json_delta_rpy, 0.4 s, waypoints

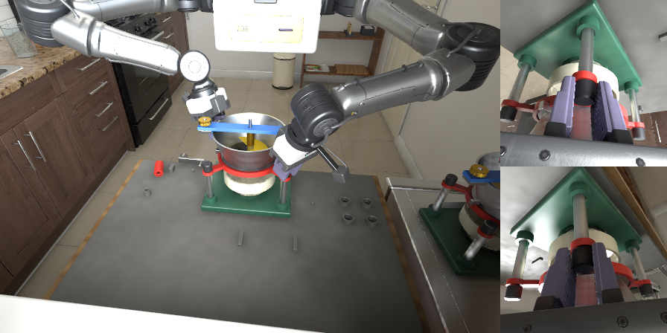R 341 -97 145, 17 30 -94, -87 50 1, 21. L 477 80 145, -25 -25 -94, 71 -70 0, 20. Base. Camera 1001 64 549, -79 -9 -61, -12 99 0

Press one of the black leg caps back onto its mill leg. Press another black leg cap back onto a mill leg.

{"right": {"position": {"x": -1.5, "y": -1.4, "z": 3.1}, "rotation": {"roll": -0.6, "pitch": 0.3, "yaw": -0.3}, "grip": 0.01}, "left": {"position": {"x": -1.6, "y": 1.2, "z": 3.1}, "rotation": {"roll": 0.2, "pitch": 0.1, "yaw": 0.0}, "grip": 0.00}, "base": {"forward": -0.1, "left": 0.0, "turn_left": 0.0}}
